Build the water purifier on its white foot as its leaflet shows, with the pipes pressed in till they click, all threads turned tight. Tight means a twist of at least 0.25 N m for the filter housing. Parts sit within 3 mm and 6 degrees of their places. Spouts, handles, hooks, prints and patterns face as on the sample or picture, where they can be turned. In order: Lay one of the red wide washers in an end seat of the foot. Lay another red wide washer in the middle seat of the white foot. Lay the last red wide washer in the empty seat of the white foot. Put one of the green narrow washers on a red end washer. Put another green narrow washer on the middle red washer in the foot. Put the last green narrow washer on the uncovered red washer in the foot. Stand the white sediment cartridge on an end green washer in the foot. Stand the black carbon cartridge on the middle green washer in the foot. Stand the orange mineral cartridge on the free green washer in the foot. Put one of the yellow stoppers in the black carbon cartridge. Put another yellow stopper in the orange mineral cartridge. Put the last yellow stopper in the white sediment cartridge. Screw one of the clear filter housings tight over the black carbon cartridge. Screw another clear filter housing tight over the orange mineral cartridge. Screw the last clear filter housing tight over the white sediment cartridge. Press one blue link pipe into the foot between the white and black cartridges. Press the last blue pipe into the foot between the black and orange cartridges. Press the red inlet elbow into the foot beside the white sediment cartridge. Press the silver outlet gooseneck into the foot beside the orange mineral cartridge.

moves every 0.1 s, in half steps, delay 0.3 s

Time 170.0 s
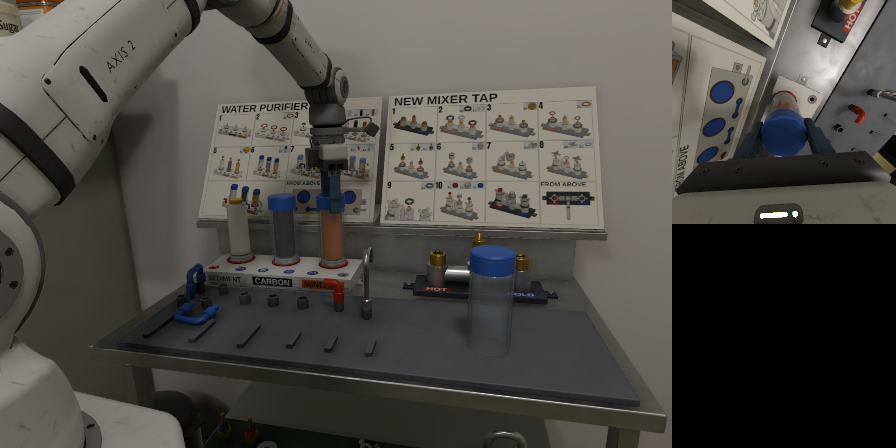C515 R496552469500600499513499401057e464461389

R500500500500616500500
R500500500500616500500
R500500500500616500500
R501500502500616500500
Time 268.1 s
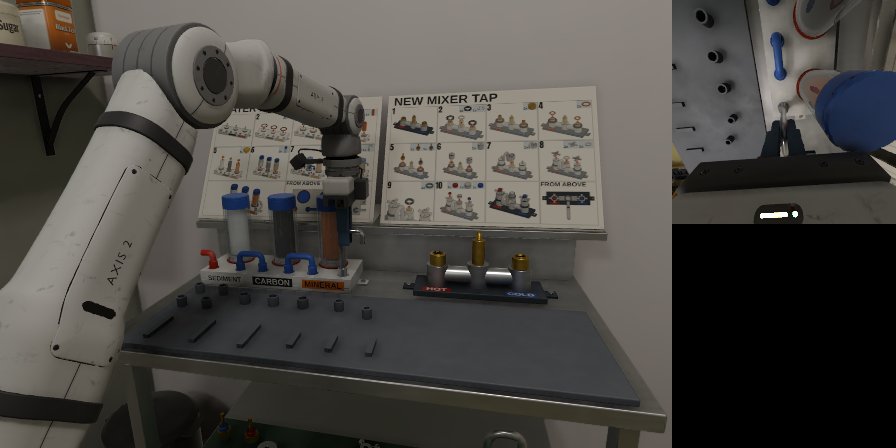C515 R502565452500600501526499597009e462493371

R501526502
R501516502
R500506500
R500498500
R500492500
hold
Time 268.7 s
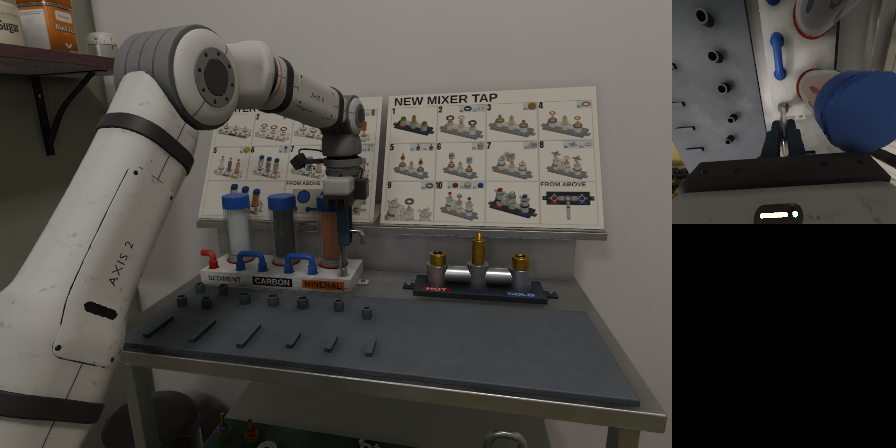C515 R503565452500600500526500597009e462494371

hold
R500496500
R500498500
R500500500
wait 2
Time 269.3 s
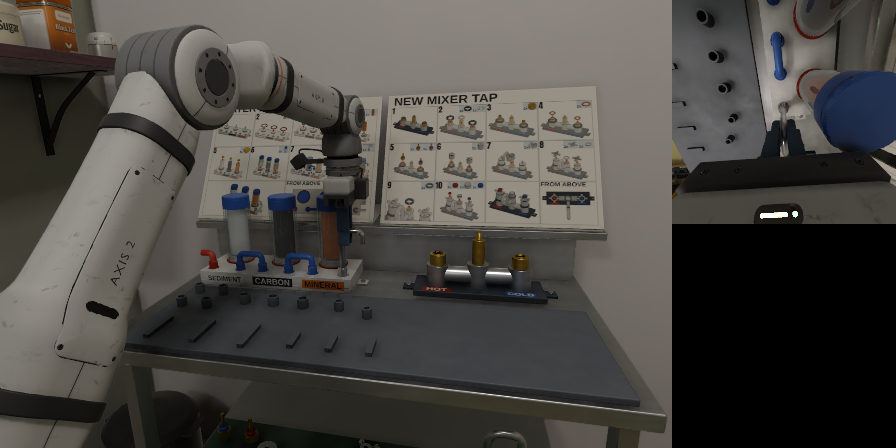C515 R503565452500600499526500597009e461493370

R500500500500500500515
hold
hold
hold
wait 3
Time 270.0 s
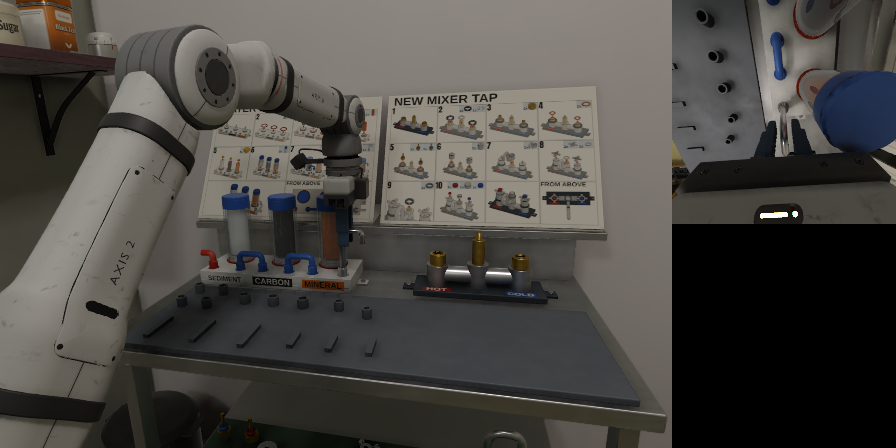C515 R503565453500600500525500597024e461493371

hold
R500488500
R500472500
R499450498
R499436496500500500505
R496430486
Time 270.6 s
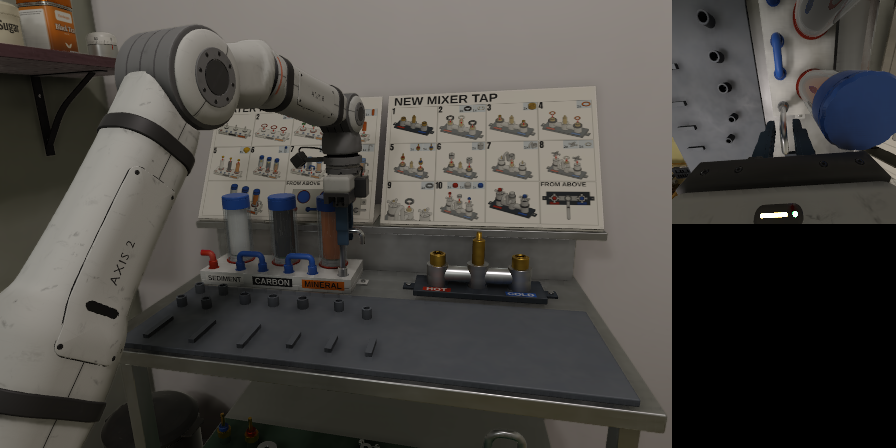C515 R503563453500600499526501597024e461493371

R493432473500500500517
R486440448
R481450428500500500510
R482462432
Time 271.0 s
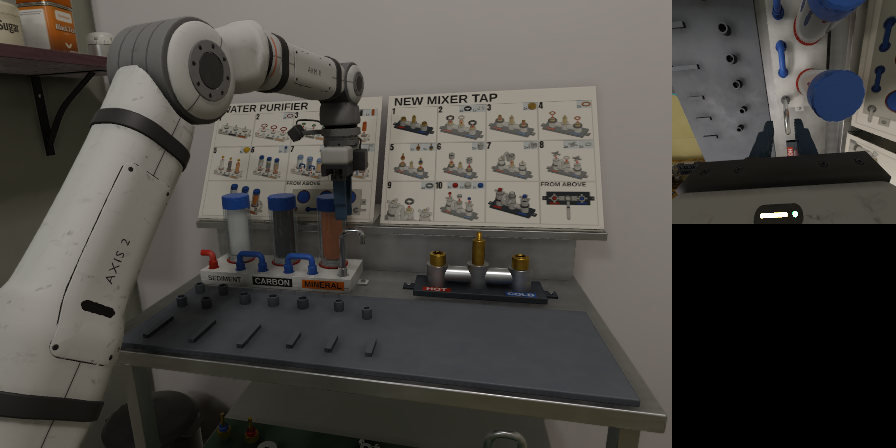C515 R502550451500600500526500597033e461492369

R487474450
R492488471
R496494485
R498498494
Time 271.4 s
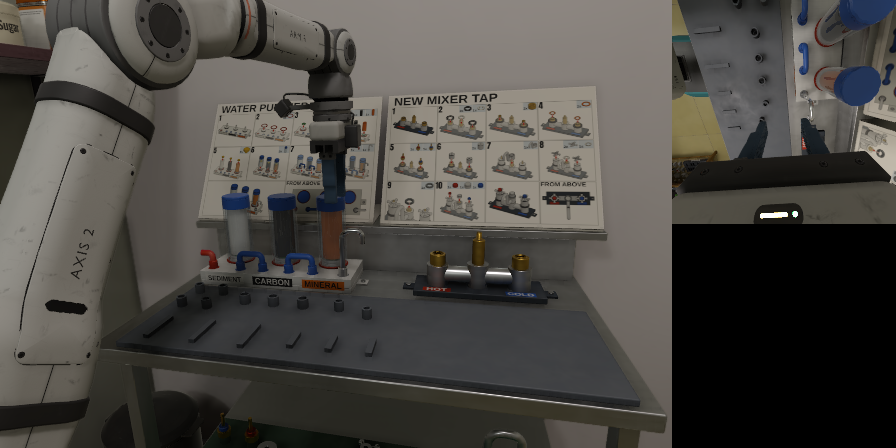C515 R499540438500600500526500597048e456484357

R499498498
hold
hold
hold
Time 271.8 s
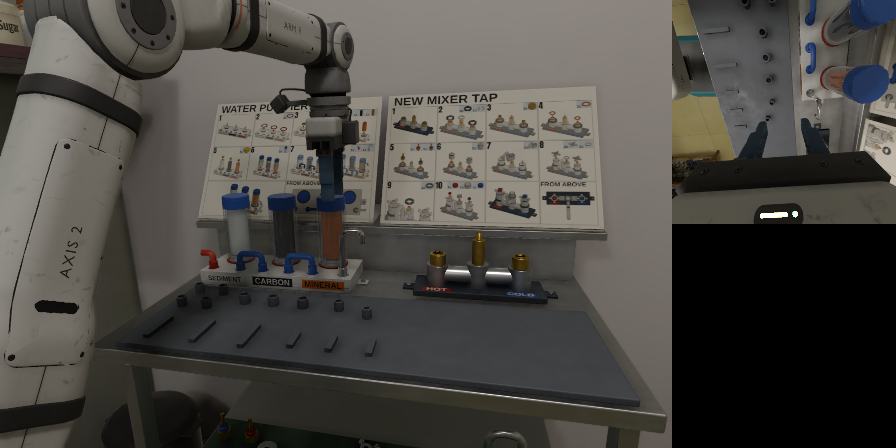C515 R498539434500600500526500597048e454482353

hold
hold
hold
hold
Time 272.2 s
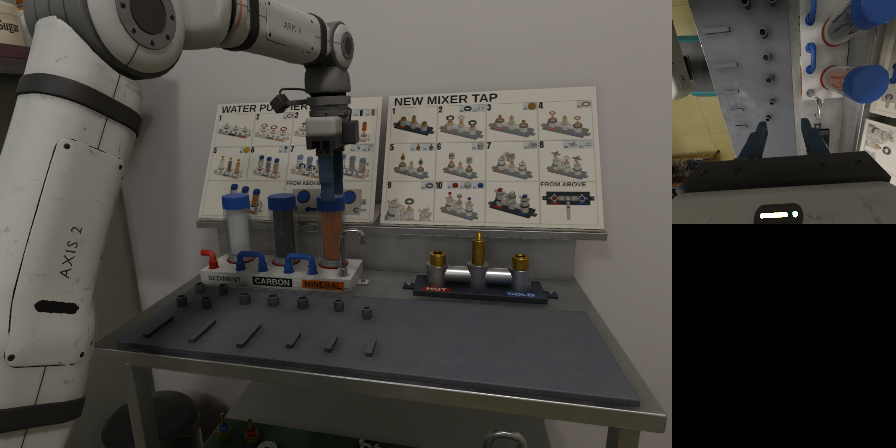C515 R498539434500600500526500597048e454482353

hold
hold
hold
hold
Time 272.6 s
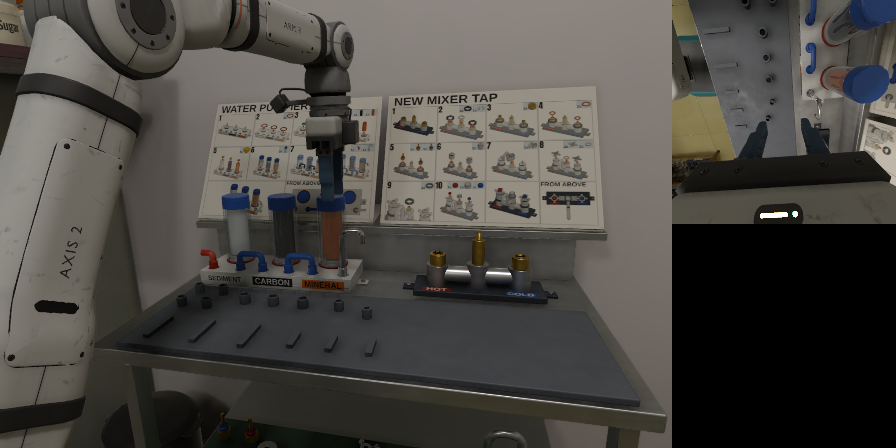C515 R498539434500600500526500597048e454482353

done
